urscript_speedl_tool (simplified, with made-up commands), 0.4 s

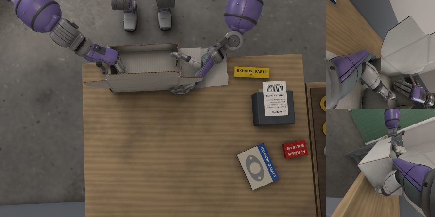R -180 1228 248, 11 81 -58, 99 -10 5, 18, tips 15 30 124, 21 64 125, 4 64 126, -13 64 121. L 27 1196 247, -100 6 4, 3 -23 97, 96, tips 24 11 122, 21 -105 123, 4 -108 123, -13 -113 118. Base. Camera 2057, -1 99 10, 100 1 0

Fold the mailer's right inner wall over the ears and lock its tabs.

right: speedl(in_tool([0.000, 0.000, 0.000, 0.00, 0.00, 0.00]), a=5)
right: rq_move(209)
right: set_thumb([0.000, 0.000, 0.000])
right: set_index([0.003, -0.001, 0.000])
right: set_middle([0.000, 0.000, 0.000])
right: set_ring([0.000, 0.000, 0.000])
left: speedl(in_tool([0.000, 0.000, 0.000, 0.00, 0.00, 0.00]), a=5)
left: rq_move(0)
left: set_thumb([-0.002, 0.018, -0.005])
left: set_index([0.000, -0.008, -0.001])
left: set_middle([0.000, -0.002, 0.000])
left: set_ring([0.000, 0.000, 0.000])
set_base([0.000, 0.000, 0.000])
